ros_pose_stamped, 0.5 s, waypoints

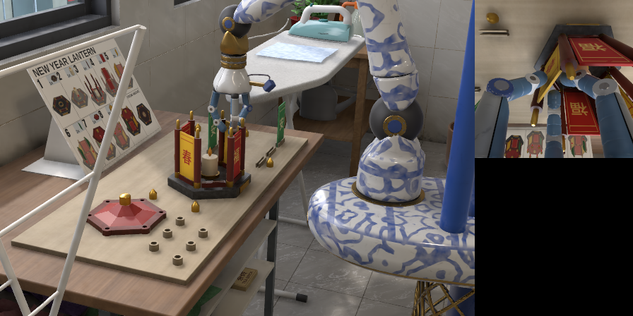R 431 -100 144, 2 -1 -100, 66 75 0, 20, tips 0 -18 147, 15 9 146, -15 9 147. Base. Camera 187 1442 671, 14 -92 -36, -99 -16 3
pose: {position: {x: 0.4311, y: -0.0998, z: 0.1441}, orientation: {x: 0.353, y: 0.936, z: -0.004, w: 0.011}}
gripper: {position: 0.0196}
thumb: {thumb_x: 0.0000, thumb_y: -0.0182, thumb_z: 0.1470}
index: {index_x: 0.0153, index_y: 0.0090, index_z: 0.1465}
middle: {middle_x: -0.0150, middle_y: 0.0091, middle_z: 0.1466}
base: {forward: 0.0000, left: 0.0000, turn_left: 0.000}

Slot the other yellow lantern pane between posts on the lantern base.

pose: {position: {x: 0.4309, y: -0.0998, z: 0.1441}, orientation: {x: 0.353, y: 0.936, z: -0.004, w: 0.011}}
gripper: {position: 0.0001}
thumb: {thumb_x: 0.0000, thumb_y: -0.0084, thumb_z: 0.1471}
index: {index_x: 0.0070, index_y: 0.0037, index_z: 0.1466}
middle: {middle_x: -0.0071, middle_y: 0.0039, middle_z: 0.1468}
base: {forward: 0.0001, left: 0.0000, turn_left: 0.000}
